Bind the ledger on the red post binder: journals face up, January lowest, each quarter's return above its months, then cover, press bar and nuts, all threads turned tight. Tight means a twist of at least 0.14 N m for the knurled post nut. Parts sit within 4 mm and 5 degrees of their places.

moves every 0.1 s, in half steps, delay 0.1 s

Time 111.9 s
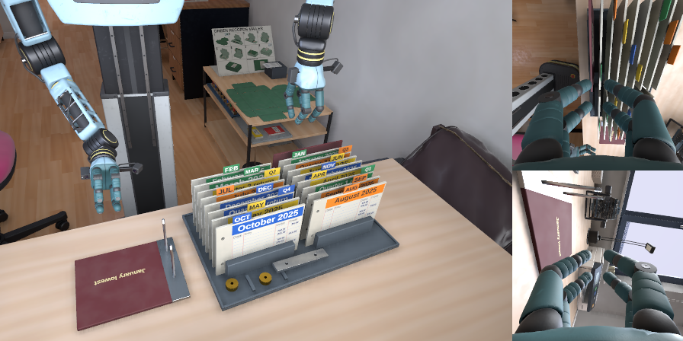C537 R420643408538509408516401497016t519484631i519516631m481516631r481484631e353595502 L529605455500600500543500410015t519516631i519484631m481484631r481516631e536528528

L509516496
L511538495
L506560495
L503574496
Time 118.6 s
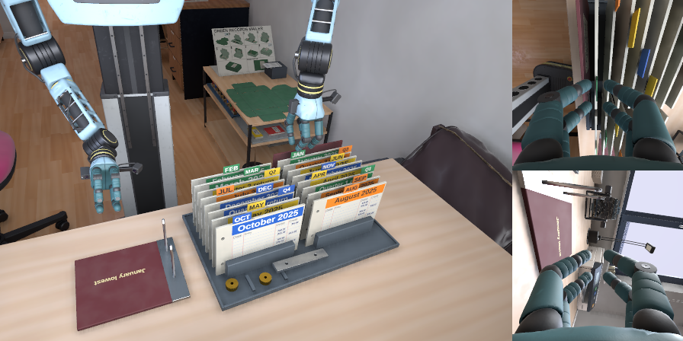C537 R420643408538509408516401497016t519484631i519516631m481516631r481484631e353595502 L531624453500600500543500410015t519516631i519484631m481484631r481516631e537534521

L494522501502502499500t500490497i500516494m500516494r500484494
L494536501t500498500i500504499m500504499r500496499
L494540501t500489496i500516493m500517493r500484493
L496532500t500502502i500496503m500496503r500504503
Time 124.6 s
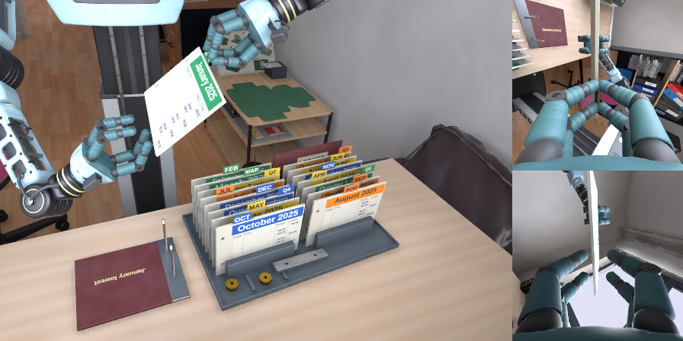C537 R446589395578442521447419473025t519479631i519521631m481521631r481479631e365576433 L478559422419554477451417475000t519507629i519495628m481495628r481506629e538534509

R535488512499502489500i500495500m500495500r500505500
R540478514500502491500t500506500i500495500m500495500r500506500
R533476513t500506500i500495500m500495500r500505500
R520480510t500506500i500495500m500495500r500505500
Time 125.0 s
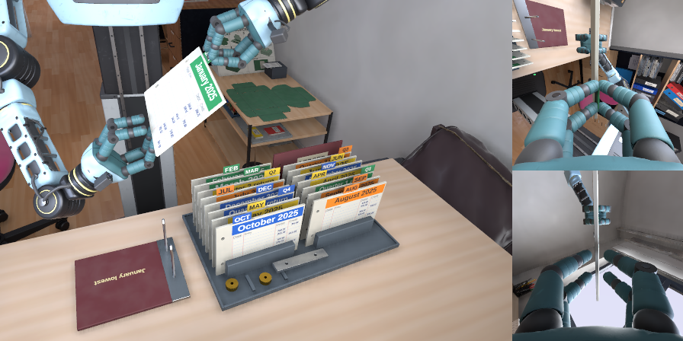C537 R451588396576438521443422474014t519485631i519516631m481515631r481484631e373575434 L478559422419554477451417475000t519507629i519495628m481495628r481506629e538534509

Rt500506500i500495500m500495500r500506500
Rt500506500i500495500m500495500r500505500
Rt500503500i500495500m500494500r500506500
Rt500502499i500498499m500498499r500502499
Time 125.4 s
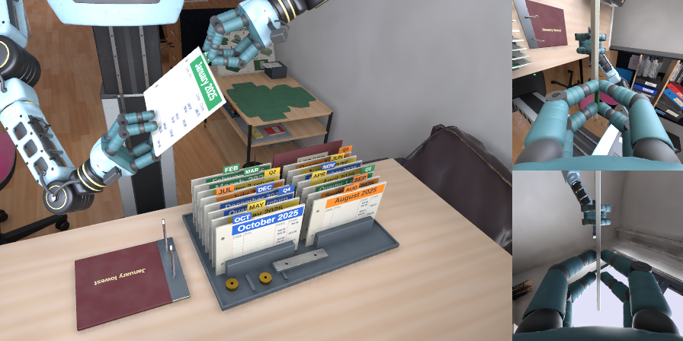C537 R454586397575437520442423474002t519492632i519511631m481511632r481491631e372575434 L478559422419554477451417475000t519507629i519495628m481495628r481506629e538534509

Rt500512494i500484492m500484492r500515492
Rt500521487i500471481m500471481r500528481
Rt500527482i500463472m500463472r500536473
Rr500534474
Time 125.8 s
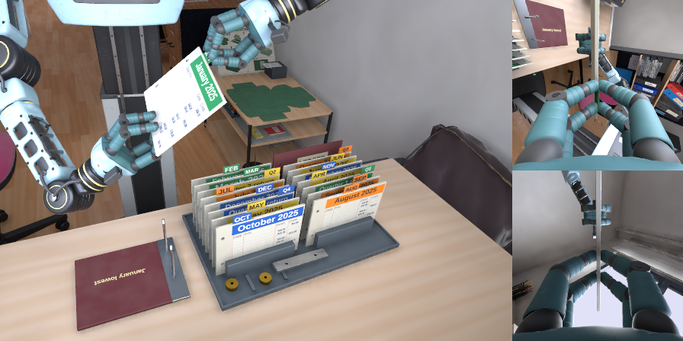C537 R454586397575437520442423474000t519494631i519509631m481508631r481494630e372575434 L478559422419554477451417475000t519507629i519495628m481495628r481506629e538534509

Rt500525484i500464473
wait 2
Lt500490495i500517490m500516490r500482489
L499496503t500499500i500499500m500501500r500501500
L503494505t500502500i500498500m500498500r500502500
L510490506t500504500i500496500m500496500r500504500
L529476510
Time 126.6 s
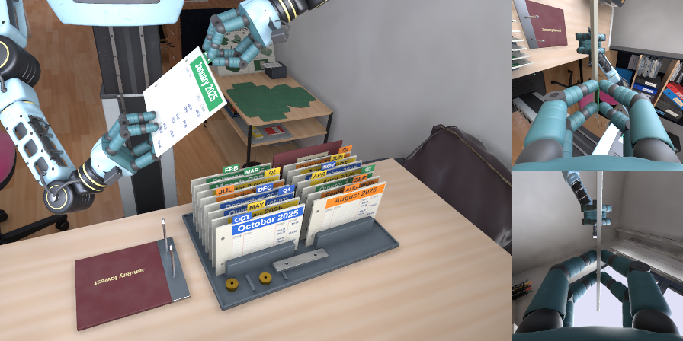C537 R454586397575437520442423474000t519494630i519509631m481508631r481494630e372576434 L479559422419554477451416475000t519509629i519492629m481493629r481509629e538534509

L545462516504498498500
R496496502500502500500 L544450514516492492500
R492498502501506502500 L528446509531482485500t500502501i500496501m500496501r500502501
R478502500502520508500 L498450492552466475500t500503502i500495502m500495502r500503502
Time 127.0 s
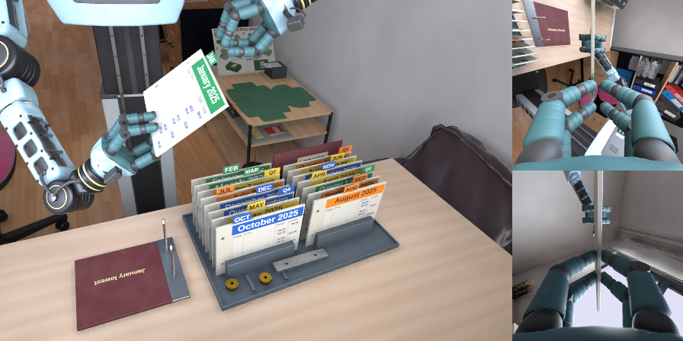C537 R454586397576438520442422475000t519494630i519509631m481508631r481494630e372576434 L486553424421557478450419470004t519511629i519490629m481490629r481511629e538532512

R460512499501538517500 L468464475568450466500t500504502i500495502m500495502r500504502
R438530500502560528500e321530529 L437494455576434460500m500496501
R422552504502576537500 L417526437575422453500i500497501
R416582504504586542500 L406566427572414451500t500501500m500498501
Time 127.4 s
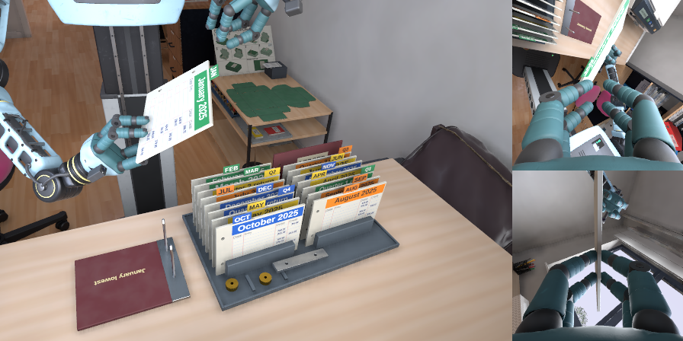C537 R448589396584445500446417487000t519494630i519509631m481508631r481494630e353580435 L481549419439577484451447430013t519515631i519486630m481485631r481515631e537531500

R415610507504590547500 L401598423564410448500r500501500
R417638506504592547500 L399634422555404443500e409488340
R418654504504592547500 L397666423545402441500e383500343
R419656503504594547500 L397698423534404442500
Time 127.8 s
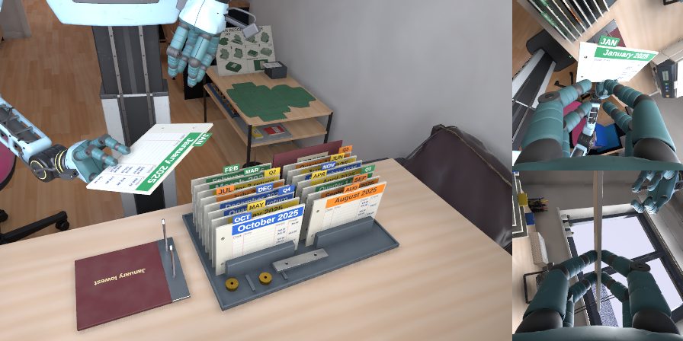C537 R435607395583467456467406508000t519494630i519509631m481508631r481494630e333587452 L466566406471595494486490402015t519516631i519484631m481484631r481516631e527529474

R419646501506594546500 L400724424524410444500
R424624503506586541500 L404730428515428453500
R436600504506576537500 L413720437507448463500
R454568506504556527500 L431676453500470478500
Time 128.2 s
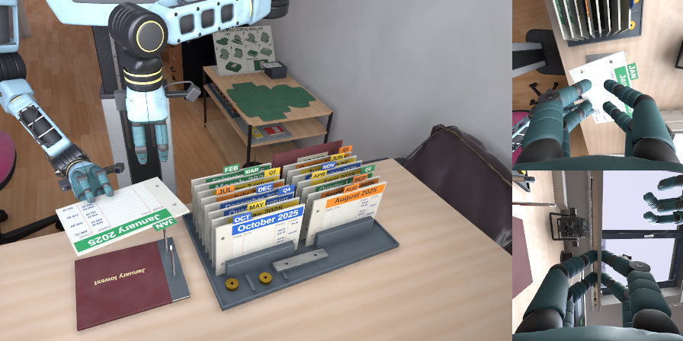C537 R422630394557486419496401515000t519494630i519509631m481508631r481494630e339595476 L451602393501600504532503405015t519516631i519484631m481484631r481516631e502535452

R472542507503536516500t500524485i500463472r500533476 L452626469
R487520506502520508500 L473574484
R495510504
R499502503
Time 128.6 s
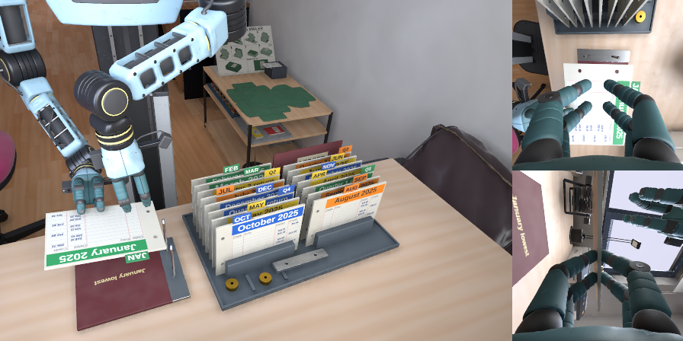C537 R417637394541492409509401513000t519494630i519509631m481508631r481494630e347597485 L443621387508600505541501409015t519516631i519484631m481484631r481516631e481546446

hold
hold
hold
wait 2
L502500504
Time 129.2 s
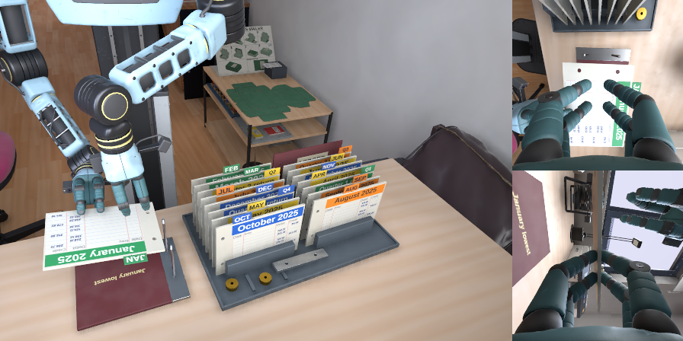C537 R417638394540492409509401513000t519494630i519509631m481508631r481494630e348597486 L443623387508600504541500409015t519516631i519484631m481484631r481516631e480547446

R504498500 L504500505
hold
hold
hold
hold
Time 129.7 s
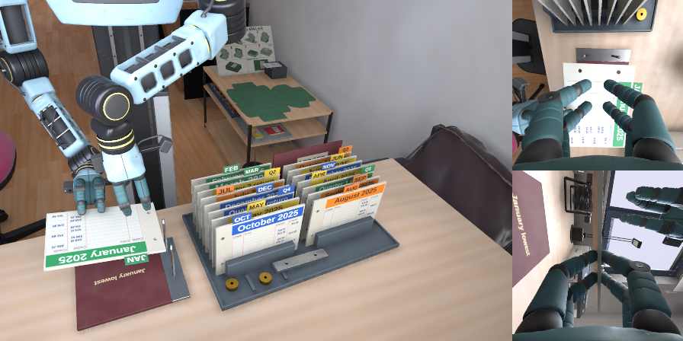C537 R417638394540492409509401513000t519494630i519509631m481508631r481494630e349597486 L443623387508600504541500409015t519516631i519484631m481484631r481516631e481547446

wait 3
R508500503
R516502506
R529506510501498502500
R539508512
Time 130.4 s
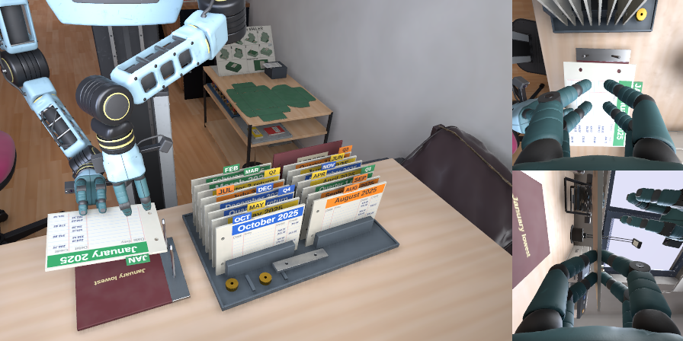C537 R418638394540492409509401513000t519494630i519509631m481508631r481494630e350597485 L443623387508600504541500409015t519516631i519484631m481484631r481516631e481547446

R536508510
R523508507
R513514505
R504520505
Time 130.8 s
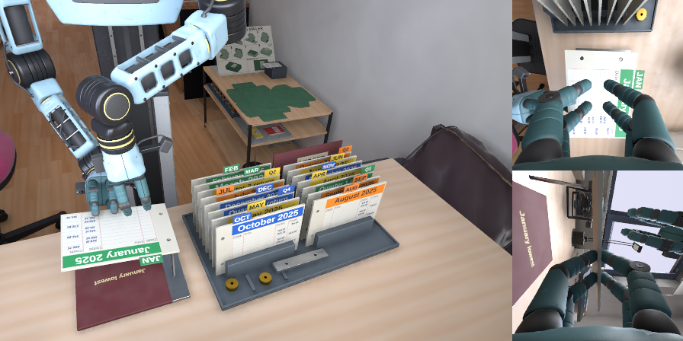C537 R423639395541493409510401512000t519494630i519509631m481508631r481494630e354598485 L443623388508600504541500409015t519516631i519484631m481484631r481516631e481547446

R502524504498500501500
R501522502
R501516502i500463471m500463472r500532477
hold
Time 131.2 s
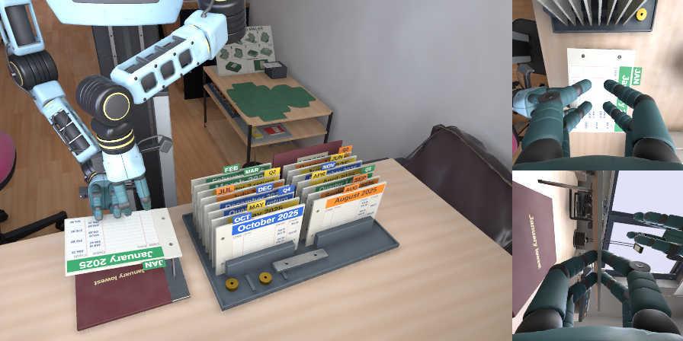C537 R424643395541493409511401513000t519494630i519509631m481508631r481494630e356598482 L443623387508600504541500409015t519516631i519484631m481484631r481516631e481547446

hold
hold
hold
R501502502 L502472504
R501508502502500499500 L505448506
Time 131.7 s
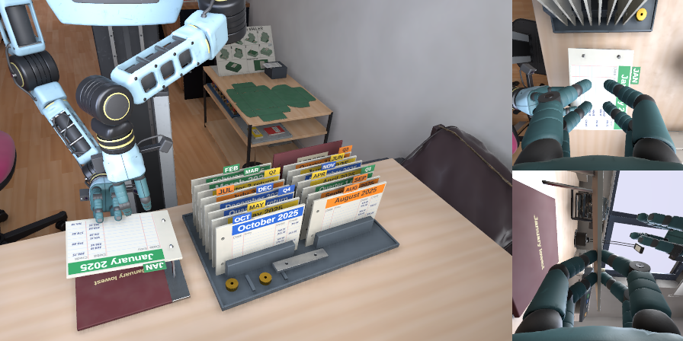C537 R424644395541493409511401513000t519494630i519509631m481508631r481494630e357598481 L443623388508600504541500409015t519516631i519484631m481484631r481516631e481547446

R501516502504500500500 L520442524
R501524502505500502500 L541454545499500503500
R501532502505500502500 L572474577
R502536504506502504500 L601486605498498505500
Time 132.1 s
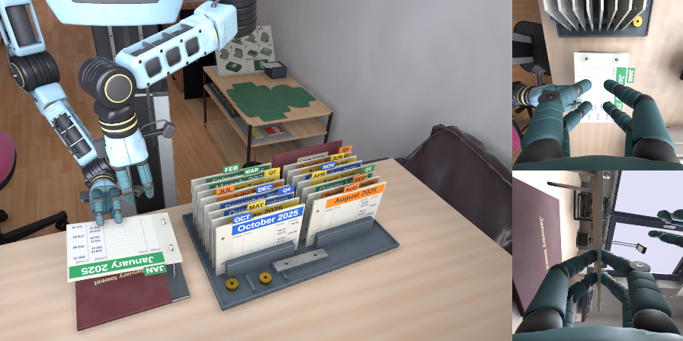C537 R424647395541494409511401511000t519494630i519509631m481508631r481494630e358598480 L446615390508600503541500409015t519516631i519484631m481484631r481516631e488543447

R501538502508502503500 L623496628499498507500
R502536504508502503500 L632500639499498507500
R501530502507500501500 L635504644499498507500
R501524502505500502500 L629508642499498507500
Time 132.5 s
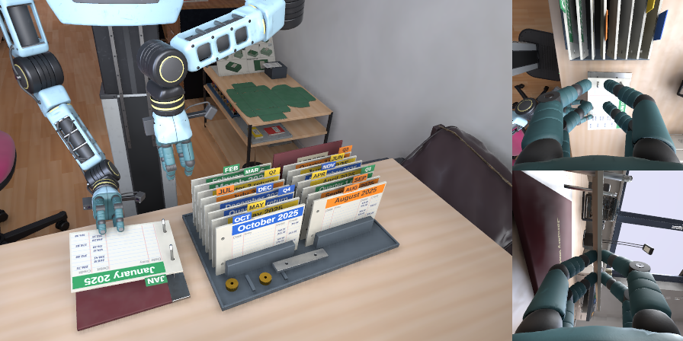C537 R424653395540499408513401507000t519494630i519509631m481508631r481494630e362597478 L464614408504600501541499409015t519516631i519484631m481484631r481516631e514541461

L613522626501498506500
R499506503 L591534603e562494612
R499502503 L561542568501500502500e534498572
L534540539501500502500
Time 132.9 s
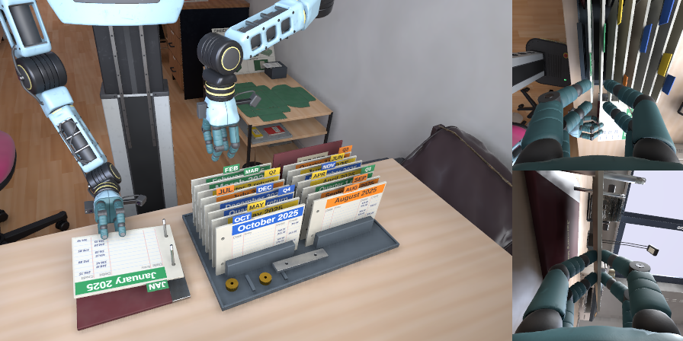C537 R424656395540501408513401505000t519494630i519509631m481508631r481494630e364597476 L483617428501600500542499409015t519516631i519484631m481484631r481516631e531539483

L513530518
hold
L500506504
hold
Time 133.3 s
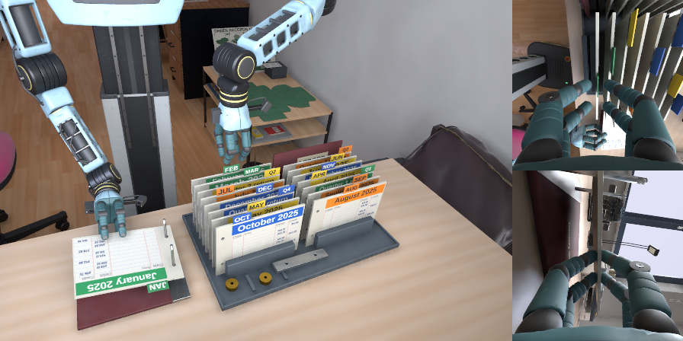C537 R424657395540501408514401505000t519494630i519509631m481508631r481494630e364597476 L488622433500600500542500409015t519516631i519484631m481484631r481516631e533540488

hold
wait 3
R496498502 L496498500
hold
L496498500
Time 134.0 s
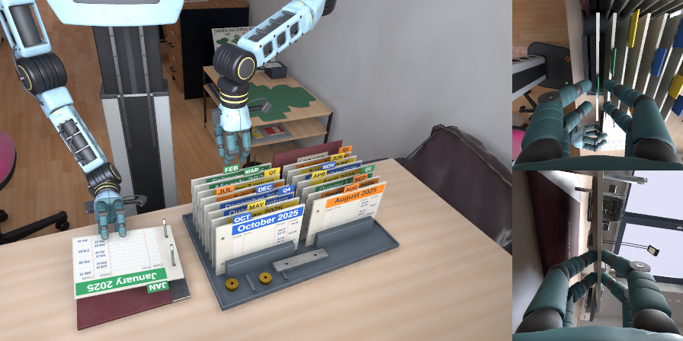C537 R424657395540501408514401505000t519494630i519509631m481508631r481494630e364597476 L488623433500600500543500409015t519516631i519484631m481484631r481516631e533540488

R496500502
hold
L496498502
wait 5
Rt500512494i500478488m500479488r500517491 L498508501t500497499i500504499m500505498r500496499
